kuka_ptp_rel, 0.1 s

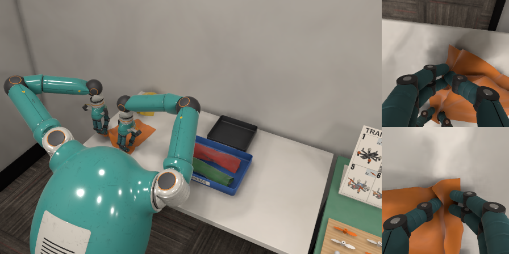R joints 143 21 -95 91 113 -72 -76, 392 137 18, -3 0 -100, -98 18 3, 11, tips 0 -15 145, 12 14 147, -12 12 147. L joints 142 100 -105 131 -73 76 57, 404 273 47, 1 -9 -100, 100 3 1, 0, tips 0 7 145, 12 -3 147, -12 -3 146. Torso joints 319. Base. Camera -632 -590 1163, 71 29 -64, 42 -91 5

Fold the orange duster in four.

R: PTP_REL {A1 -0.06, A2 0.03, A3 0.01, A4 -0.14, A5 -0.01, A6 -0.07, A7 -0.16}
R: GRIP(2.5)
R: SET_thumb({thumb_x 0.0, thumb_y 1.1, thumb_z -0.9})
R: SET_index({index_x 0.0, index_y -1.4, index_z 0.0})
R: SET_middle({middle_x 0.0, middle_y -1.7, middle_z 0.0})
